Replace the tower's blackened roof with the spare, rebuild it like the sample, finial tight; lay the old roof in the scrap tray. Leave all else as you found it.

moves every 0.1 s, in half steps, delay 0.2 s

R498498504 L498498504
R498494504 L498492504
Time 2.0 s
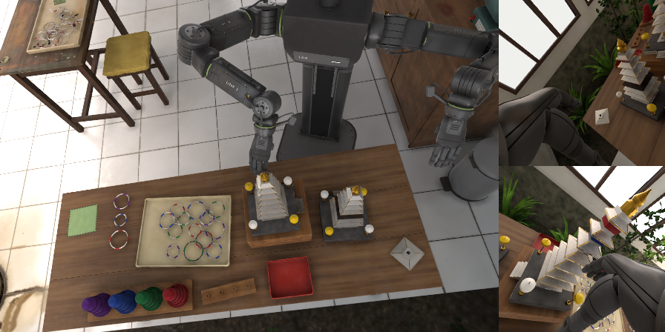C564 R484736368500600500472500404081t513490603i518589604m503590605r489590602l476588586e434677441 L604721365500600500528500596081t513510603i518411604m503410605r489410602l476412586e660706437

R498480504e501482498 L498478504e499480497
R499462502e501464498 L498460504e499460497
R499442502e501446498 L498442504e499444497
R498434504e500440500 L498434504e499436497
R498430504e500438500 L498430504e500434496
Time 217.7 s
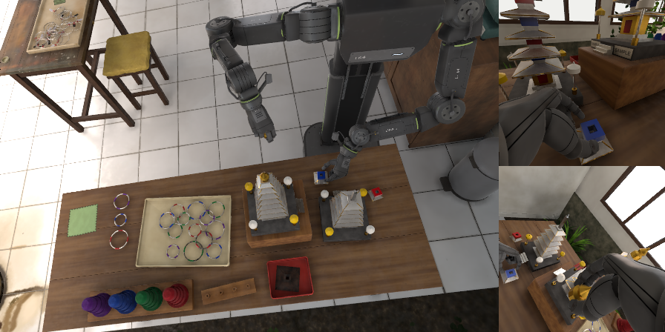C564 R485722386500600500545500411018t512524604i519554605m506555605r491536547l482535543e450700472 L534805383436577500500500600023t513485605i513437605m505464562r492466556l482467550e636753420

Lt500496500i500505500
Lt500496500i500505500
Lt500499500i500502500
Lt500494499i501506499m500500499r500500499
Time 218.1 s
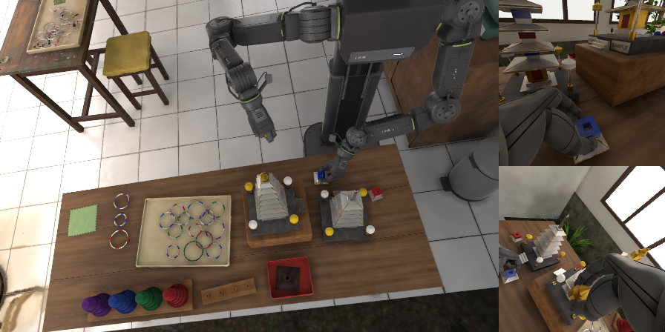C564 R486721386500600500545500411018t512524604i519554605m506555605r491536547l482535543e450700472 L532807384436576501501500600016t513482605i513441606m505464562r492466556l482467550e633754421

Lt500489497i501511497m500500497r500500497l500500498
L502486501t501486497i502514496l501500498e502492490
Ri500494498m499493498 L503462499t501487497m500500497e508486482
L505428494t501486497i502514496m500500497r500500498l501500498e518478471
L509398486500498500500r500500498e525470461
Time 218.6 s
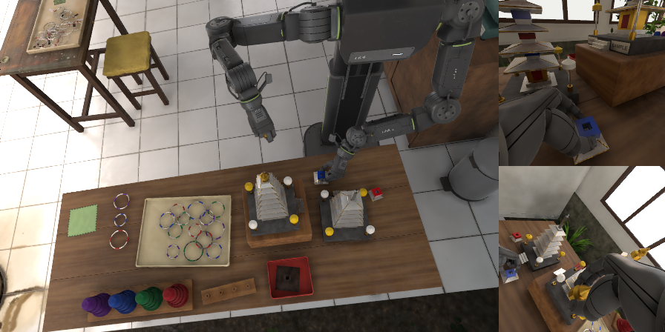C564 R485721386500600500545500411018t512524604i519554605m506555605r491536547l482535543e450700472 L532806384436577500501500600015t513480604i513443605m506464560r492466553l482467548e633754421

L512378479m500500497r500500498l500500498e526462453
L514368475e524456447
L515364472m500500497r500500498l500500498e522452446
L517362468e518448447
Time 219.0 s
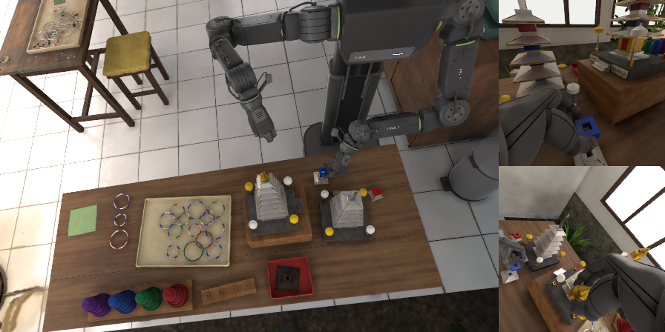C564 R485721386500600500545500411018t512524604i520553605m505555605r491536547l482535543e450700472 L533790381436577500500500600015t513480604i513443605m506464556r492466551l483467546e636750415

L519364464500498500500e515444448
L518364460m500499499r499499498l500499499e513442449
L519366458e510438450
L523368455e511436452
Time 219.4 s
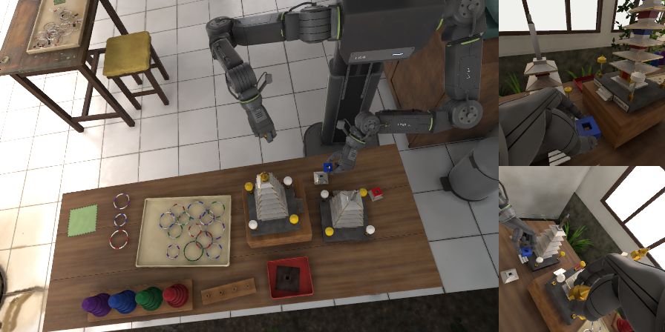C564 R485721386500600500545500411018t512524604i520553605m505555605r491536547l482535543e450700472 L536771376436577500499500600014t513480604i513443605m506464554r492466549l482467545e639742407

L524370452e510432454
L526372448r500499499l500499499e509430456
L529376443499498502500e510428459
L532380435e515414458
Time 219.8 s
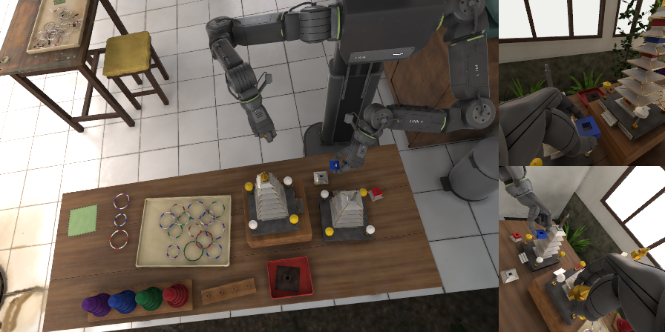C564 R485721386500600500545500411018t512524604i520553605m505555605r491536547l482535543e450700473 L539750369436577499499500600015t513480604i513443605m506463553r491465548l482466544e641732399

L536390426e522406462
L541404415e523410469
L542436414500498500500
L541478415
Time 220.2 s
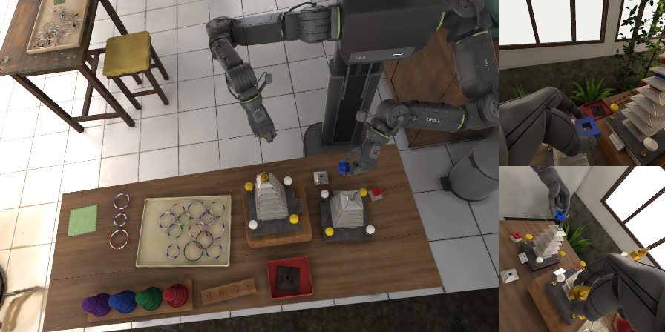C564 R485721386500600500545500411018t512524604i520553605m505555605r491536547l482535543e450700473 L543729356436576499498500600015t513480604i513443605m506463553r491464547l482465543e644719392

L534514432
L523536455
L513536477
L508524493
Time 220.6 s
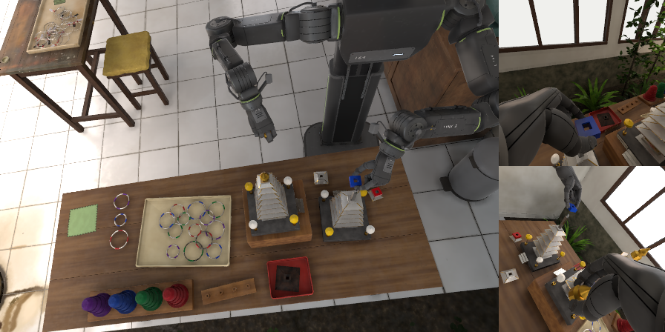C564 R485721386500600500545500411018t512524604i520553605m505555605r491536547l482535543e450700473 L549726343436577499497500600015t513480604i513443605m506463553r491464547l482465543e647711390

hold
hold
hold
hold
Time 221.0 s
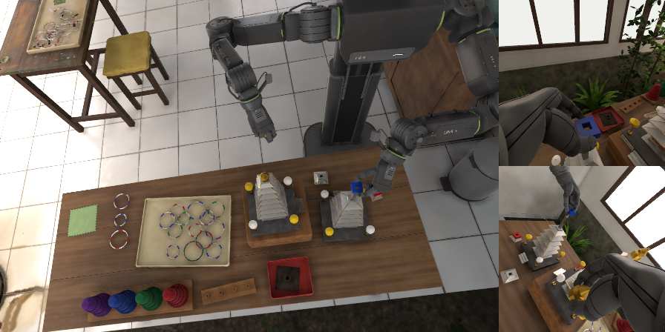C564 R485721386500600500545500411018t512524604i520553605m505555605r491536547l482535543e451700473 L550730341436577498497500600015t513480604i513443605m506463553r491464547l482465543e647714391

L502504501502498501500
L502510501504498502500
L504520502
L504530502
L504540502
L504548502
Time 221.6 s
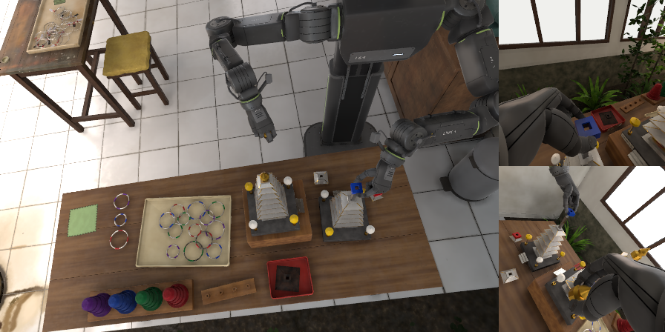C564 R485721386500600500545500411018t512524604i520553605m505555605r491536547l482535543e450700473 L550731341435576499496498600015t513480604i513443605m506463553r491464547l482465543e647715391

L503568503e500530513
L503582503e499536517
L503582503e499536517
L503566503t501489498i501510498e496530514
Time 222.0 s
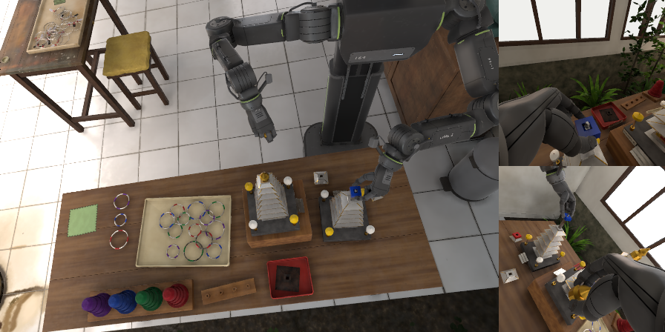C564 R485721386500600500545500411018t512524604i520553605m505555605r491536547l482535543e450700473 L550739341435576499496498600015t513480604i513443605m506463553r491464547l482465543e648718393

L501542503t500496499i500504499
L501522503t500501500i500499500
Lt500502500
Lt500502500i500498500
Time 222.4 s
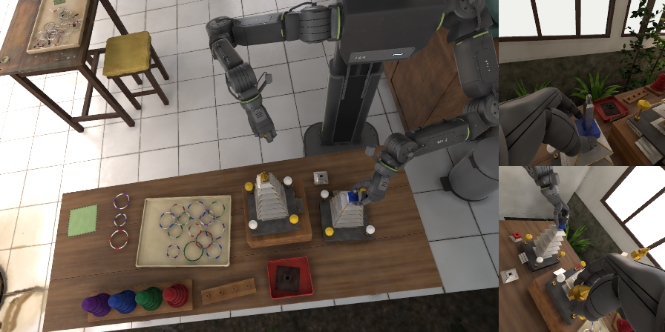C564 R485722386500600500545500411018t512524604i520553605m505555605r491536547l482535543e451700473 L550750341435576499496498600015t513480605i512442605m506463553r491464547l482465543e647724395

Lt500502500i500498500
Lt500505500i500494500m500500501r500501501l500501501
Lt500506500i500492500m500501505r500502503l500500502
Lm500500505r500501505l500501503
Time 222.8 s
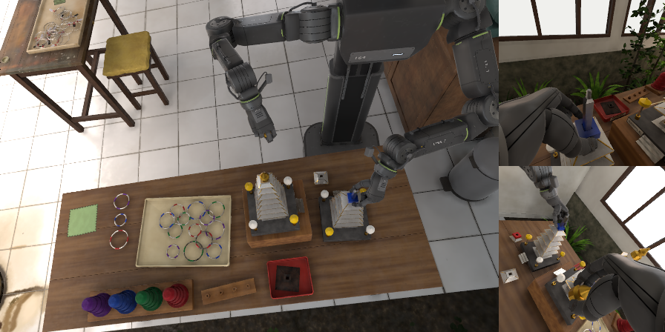C564 R485721386500600500545500411018t512524604i520553605m505555605r491536547l482535543e450700473 L550752341435576499496498600019t513483605i512440605m506463553r491464547l482465543e647724395

Lm500500505l501502503
Lm500500505r500500502l501501504
L512488503r500500502l500500503
L526468505
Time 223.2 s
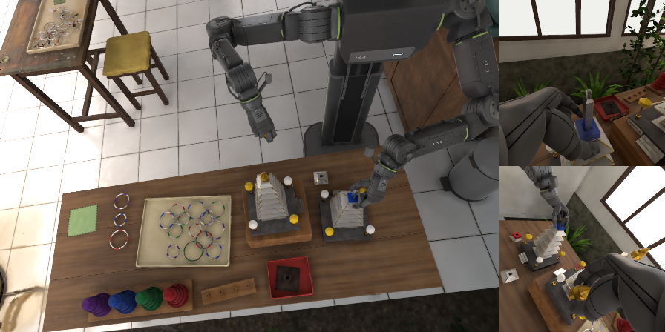C564 R485721386500600500545500411018t512524604i520553605m505555605r491536547l482535543e450700473 L550752341435576499496498600028t512488605i512433605m506463558r492466551l482466545e647724395

L537452524r500500502l500500501
L540444552r500500502
L534462584e550496516
Rt502511498i498494498m500493497 L521496609500502500500l500500501e543518526
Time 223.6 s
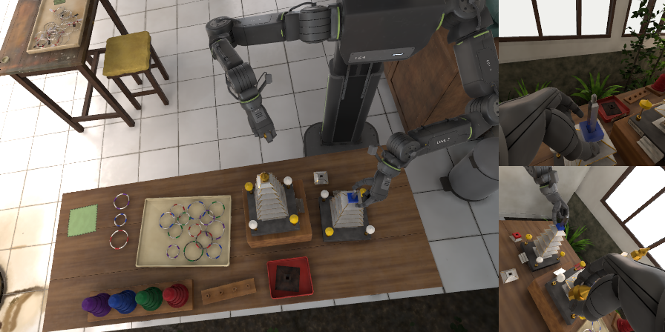C564 R485722386500600500545500411018t512524604i520553605m505555605r491536547l482535543e450700473 L553748341435576499496498600029t512489605i512432605m506464562r492466554l482466549e650723395

L507538620r500500501e530540536
L494572618500504500500e516558542
L488598607e504570548
L483612594498504499500e494574552
